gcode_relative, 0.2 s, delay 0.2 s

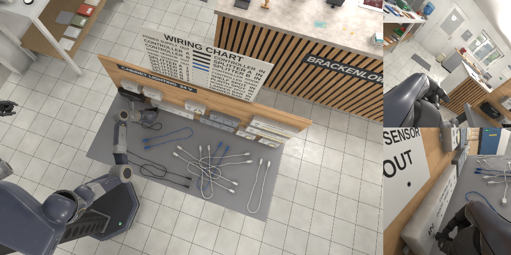R 695 -272 84, 65 1 -76, 0 -100 -1, 0, tips 16 36 124, 16 58 125, 7 45 63, -10 43 55, -22 42 51. L 397 447 179, 34 -93 -14, -94 -34 0, 18, tips 15 -24 124, 15 -70 126, 6 -43 75, -10 -40 66, -22 -39 59. Base. Camera 258 -663 1402, 29 10 -95, 35 -94 0

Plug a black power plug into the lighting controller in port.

T1 G91 G1 X1.2 Y0.3 Z2.0 A0.1 B0.6 C-1.0 S0.0
T1 M100 (thumb) 1.0 3.3 -2.5
T1 M100 (index) 1.1 -3.1 -3.0
T2 G91 G1 X0.0 Y0.0 Z0.0 A0.0 B0.0 C0.0 S18.0
